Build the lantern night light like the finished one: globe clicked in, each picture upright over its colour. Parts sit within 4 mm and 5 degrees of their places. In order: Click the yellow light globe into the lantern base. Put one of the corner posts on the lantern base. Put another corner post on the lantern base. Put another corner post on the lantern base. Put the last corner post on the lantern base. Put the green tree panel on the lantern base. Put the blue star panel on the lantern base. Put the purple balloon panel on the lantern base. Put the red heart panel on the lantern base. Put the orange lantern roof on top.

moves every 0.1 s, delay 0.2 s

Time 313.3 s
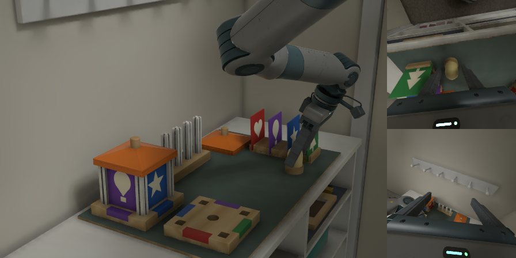C519 R558489562415550518521500598128e649517595 L566634563468593519448500415066e526545498

L500499499500500500460
L500499499500500500460
L500499499500500500460
L500499499500500500490
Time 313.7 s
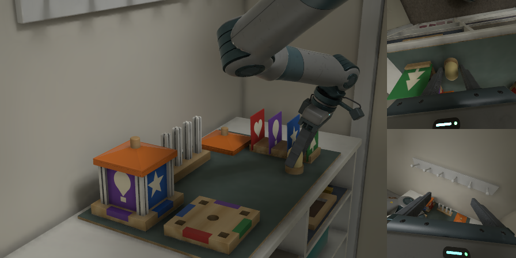C519 R558489562415550518521500598128e649517595 L566634563468593520448500415040e526545497

L500499499500500500490
L500499499500500500490
hold
L500498499
L500497499
L500492499
L499488498
L498481497
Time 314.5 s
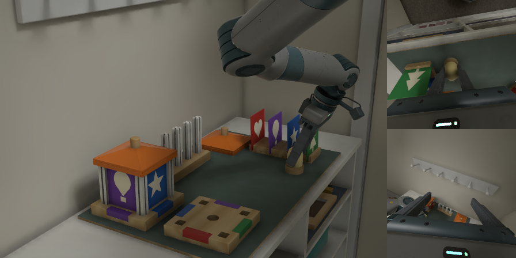C519 R558489562415550518521500598128e649517595 L566634564468593519448500415038e526545498

L496476494
L489473484500501499500e476486493
L479473472500502500500e465485484
L469477461500503500500e456485474
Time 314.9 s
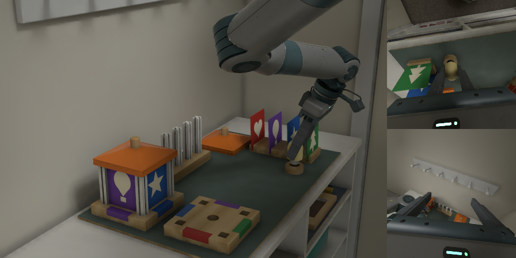C519 R558489562415550518521500598128e649517595 L565628563468593520448500415038e524543498

L464481453500504500500e453486466
L462485451500505500500e453487460
L462489449499505500500e455487457
L462492449499505500500e458487454
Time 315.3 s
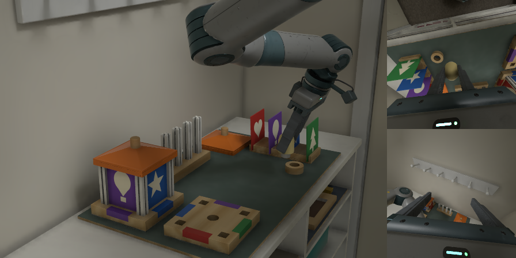C519 R558489562415550518521500598128e649517595 L556620551469593522445501417038e509538489

L462493450499505500500e460485451
L461494450500505500500e462484447
L461496450500505500500e466484445
L462498449500505500500e468483442
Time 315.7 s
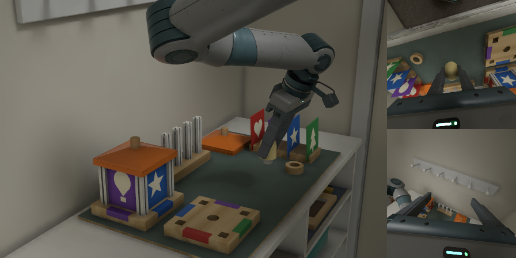C519 R558489562415550518521500598128e649517595 L540616530471593524438501421038e489531467

L462500449499505500500e472482440
L462502450499505500500e476482437
L462505450500505500500e480480436
L464509451500505500500
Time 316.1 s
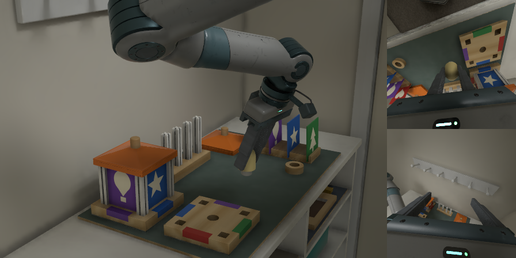C519 R558489561415550518521500598128e649517595 L525616512473593525433501425038e478525444

L466513455500504501500
L475518466
L484521478500501500500
L493517490500501500500
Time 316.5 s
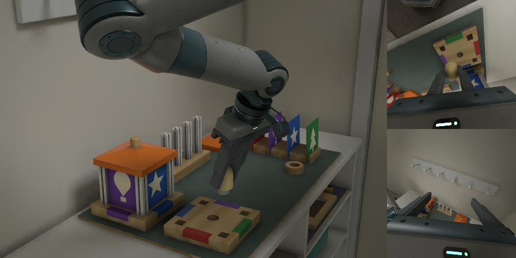C519 R558489561415550518521500598128e649517595 L514619497474593527429501429038e474520427

L498510497
L501504499
hold
hold
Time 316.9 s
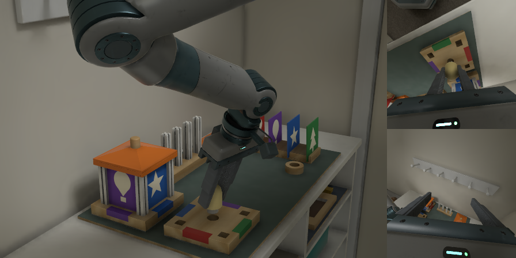C519 R557489561415550518521500598128e649517595 L509625491474593527428501430038e475521420

hold
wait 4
L502499501
hold
hold
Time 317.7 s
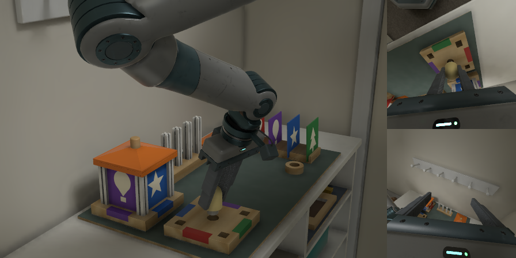C519 R557489561415550518521500598128e649517595 L509626491474593527428501430038e475522420

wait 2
L501501499
L501503499
L501505500e500501505
L501506500
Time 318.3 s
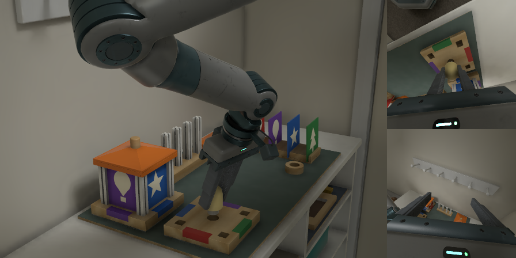C519 R558489561415550518521500598128e649517595 L509626491474593527428501430038e475522420

L501506500
L502505499
L502505499
L501505499
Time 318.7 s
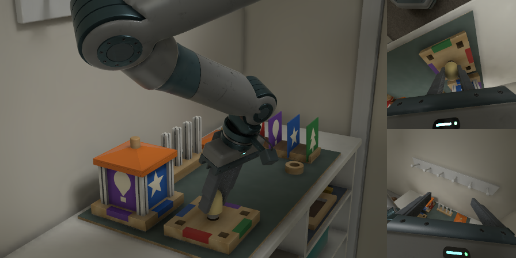C519 R557489562415550518521500598128e649517595 L509629492474593527428500430038e475523421

L501506500
L501506500
L501506500
L501505500
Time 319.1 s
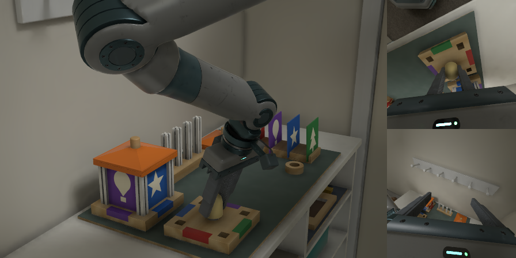C519 R558489561415550518521500598128e649517595 L509631491474593527428500430038e476524422

L501505500
L501508499
L501510499
L501512499
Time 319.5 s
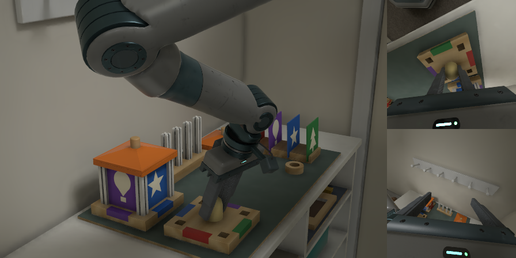C519 R558489561415550518521500598128e649517595 L509632492474593527428500430038e476525422

L501514500
L500500500500500500500
L501500500500500499500
hold
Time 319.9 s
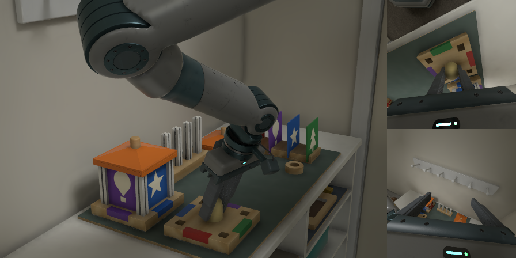C519 R558489561415550518521500598128e649517595 L509632491473592528428500430038e476526422

hold
hold
hold
L501498500500500499500
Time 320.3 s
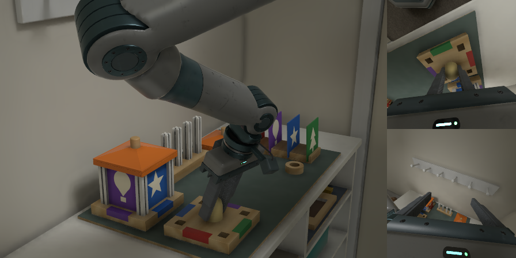C519 R557489562415550518521500598128e649517595 L509632491473592527428500430038e476526422

L501497500
hold
hold
hold
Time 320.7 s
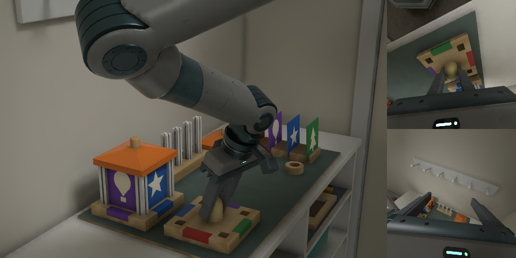C519 R557489562415550518521500598128e649517595 L509632491474593527428500430038e476526422

L501499499500500500500
hold
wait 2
L501499500
hold
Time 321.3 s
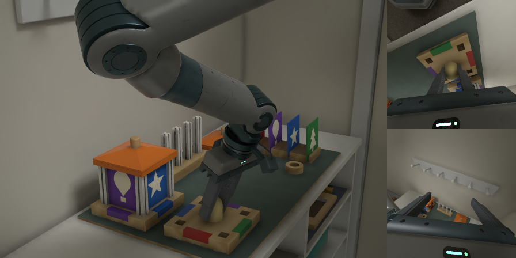C519 R558489561415550518521500598128e649517595 L509632492474593527429500430038e476526422

hold
hold
L501499500500500500527
hold
hold
L501499499
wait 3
L502497499
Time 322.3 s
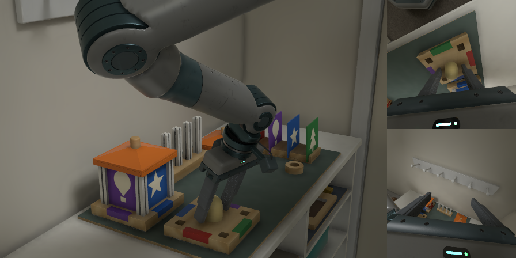C519 R558489561415550518521500598128e649517595 L509632492474593527428500430065e476526422

L502495499
L503490498501500500500
L505484496
L508473492
L510465491
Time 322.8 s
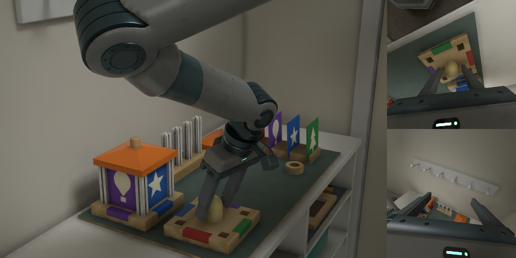C519 R557489562415550518521500598128e649517595 L510630491474593527428501430065e476525421

L508463497e494483499
L504464507500499500500
L496466522499497500500
L489468536499495500478
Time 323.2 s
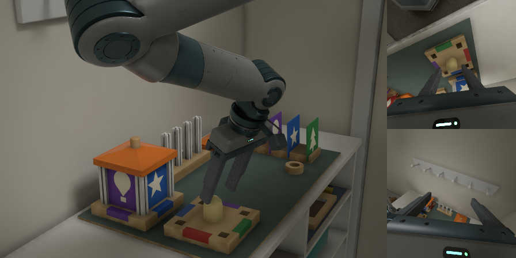C519 R558489561415550518521500598128e649517595 L512617490474593528429501430065e474519418

L484472546500494500500e497485536
L482475550500494500500e498485539
L481478552500494500500e499486539
L480481553500494501500e501489540
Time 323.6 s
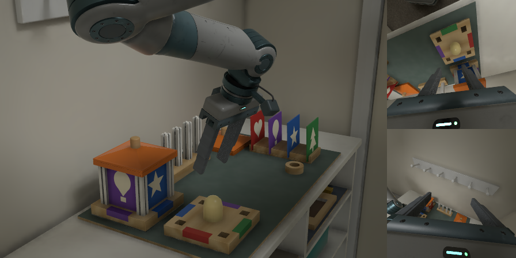C519 R557489562415550518521500598128e649517595 L507606505473593525434501425065e472513429

L479484554500494501500e503491540
L478486554501494501500e506493541
L477489554501493500500e507494539
L476493553501493500500e509497539
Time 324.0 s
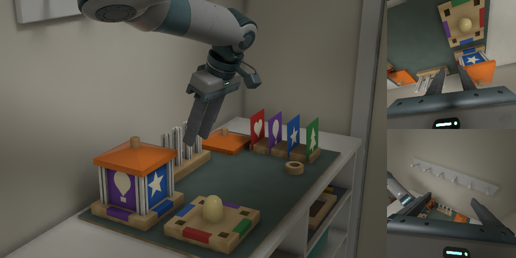C519 R558489561415550518521500598128e649517595 L499601525470593522440500420043e473510444

L476499551500494500500e511501538
L477504546500495501500e512504535
L482509534e511507527
L487512521e508508516
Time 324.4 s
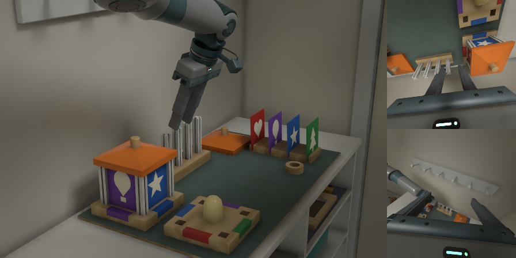C519 R558489562415550518521500598128e649517595 L491600542469593520446500416043e476509454

L492512509e505508507
L496508503501500500500e503506504
L499504500
hold
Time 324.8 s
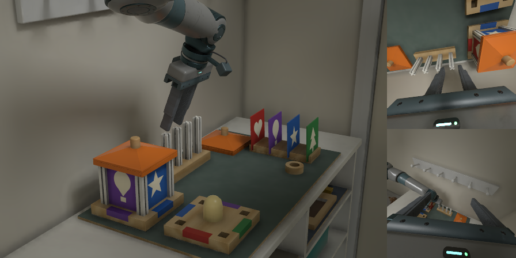C519 R558489562415550518521500598128e649517595 L486604549468593519447500415043e479511462

hold
hold
L498506500
L496513502
L493522503
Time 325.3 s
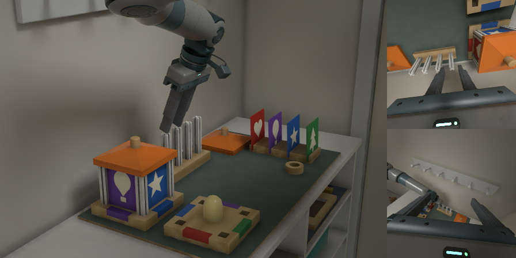C519 R558489562415550518521500598128e649517595 L486605550468593520447500415043e479512462

L492527504
L492525505
L494520504
L496511502501500501500
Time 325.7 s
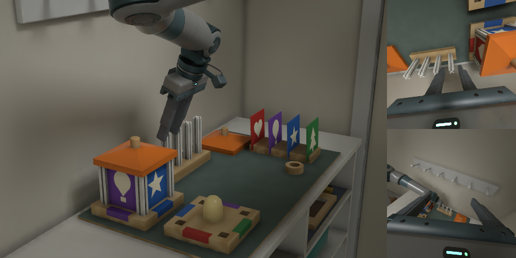C519 R558489562415550518521500598128e649517595 L484612551469593520447500415043e481516463

L499506500e503502505
hold
hold
hold
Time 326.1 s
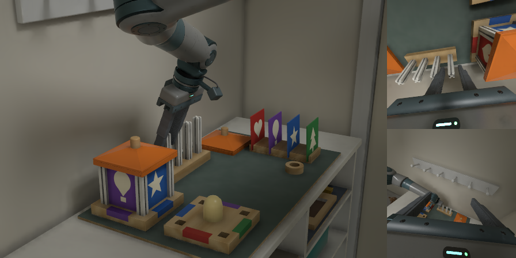C519 R558489562415550518521500598128e649517595 L482618552468593520447500415043e482519464

L501499499500500500460
L501498499500500500460
L501498499500500500460
hold
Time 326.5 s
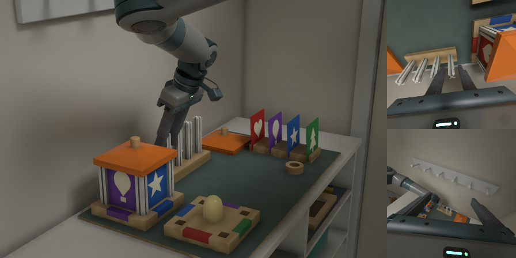C519 R558489562415550518521500598128e649517595 L482618552468593520447500415025e482519464

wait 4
L500497499
L500493499
L501487500
L501478500
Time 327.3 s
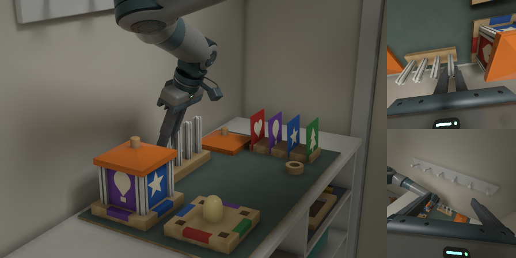C519 R558489562415550518521500598128e649517595 L482618552468593520447500415017e482518464

L501469499
L502457495
L504448490e489472491
L508443482e487468486
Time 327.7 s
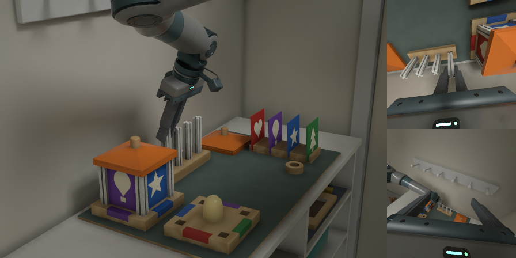C519 R558489562415550518521500598128e649517595 L482611552468592520447500415017e481515463

L511445473499499500500e486469479
L516452462e487475474
L519460454e488480469
L522472446e489487464
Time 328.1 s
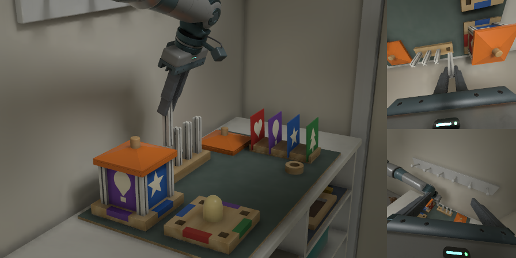C519 R558489562415550518521500598128e649517595 L484592547468592521447501415017e476504457

L524482442e491492463
L525492439499499499500e493498462
L526499439e495501464
L525507439e497508463
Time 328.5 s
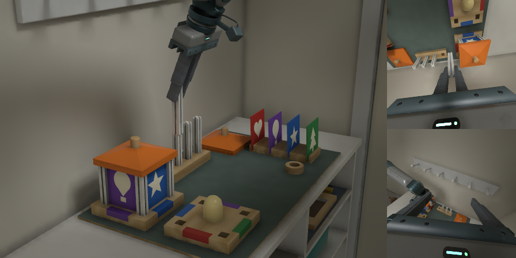C519 R558489561415550518521500598128e649517595 L491580529467592520448500415017e471498443

L526513440499499500500e498511465
L525518441e500515466
L525522442500499500500e502516467
L523527445e504519468
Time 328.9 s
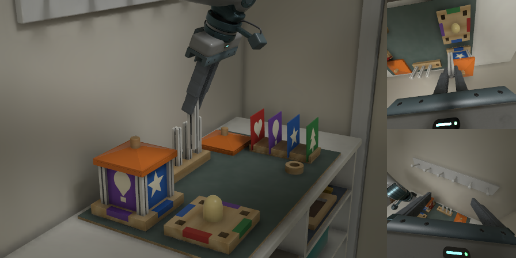C519 R558489561415550518521500598128e649517595 L500582507468593520449500414017e470500429

L522532448e505520471
L520538453
L518542459499499500500
L513540471
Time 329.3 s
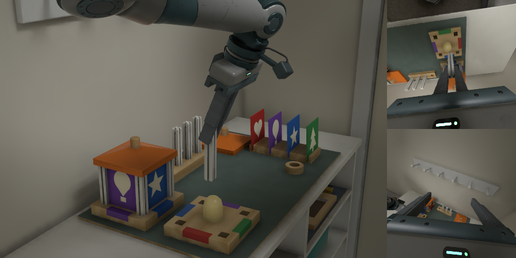C519 R558489561415550518521500598128e649517595 L508591486467592520449500414017e471507417

L508535483
L504524493
L502514498
hold
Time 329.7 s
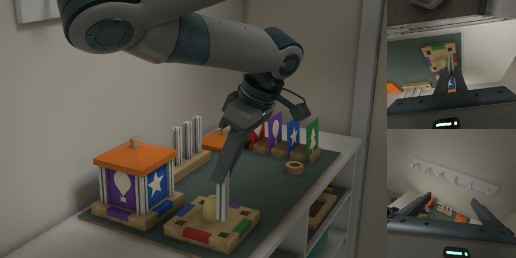C519 R557489561415550518521500598128e649517595 L513606475467593519450500413017e474516411

L502501500
hold
hold
hold
L501500500
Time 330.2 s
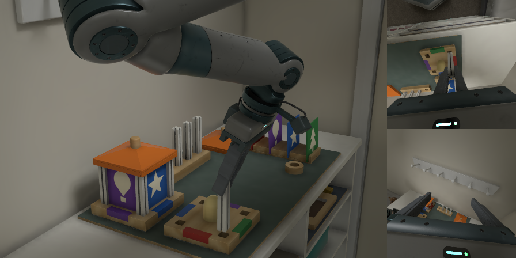C519 R557489561415550518521500598128e649517595 L513610474467593519450500413017e474518411

L501502500
L501504500
L501505500
L501505500
L502505500e499500505
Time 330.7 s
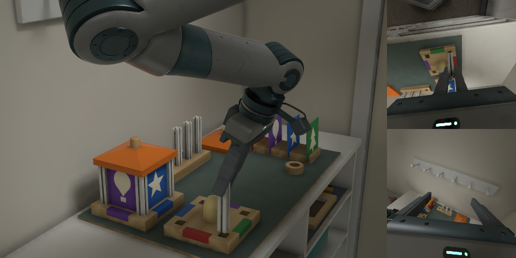C519 R557489561415550518521500598128e649517595 L513611475467593519450500413017e474519411

L502505500
L501505500
L501506500
L501506499
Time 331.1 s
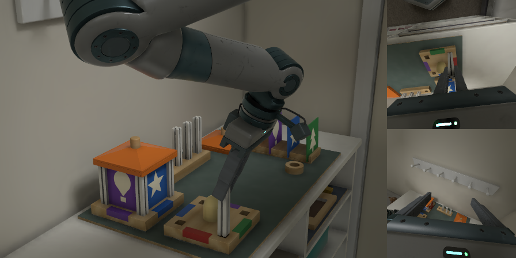C519 R557489561415550518521500598128e649517595 L513613475467593519450500413017e475519412

L501505499
L501505499
L501505500
L501505500
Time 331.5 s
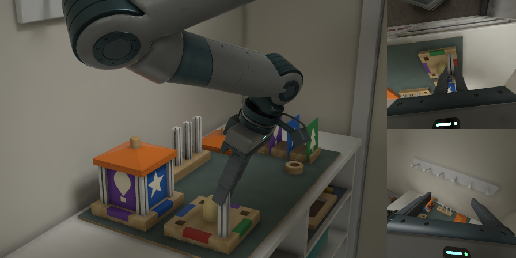C519 R557489561415550518521500598128e649517595 L513616475467593519450500413017e475520413

L501504500
hold
L501499500
hold
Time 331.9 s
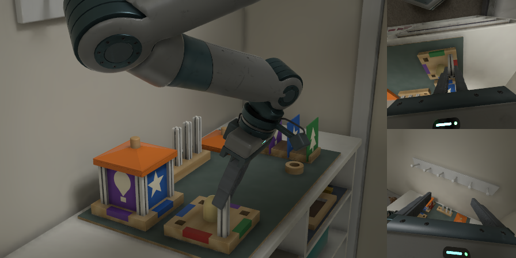C519 R558489561415550518521500598128e649517595 L513617475467593519450500413017e475521413

hold
hold
hold
hold
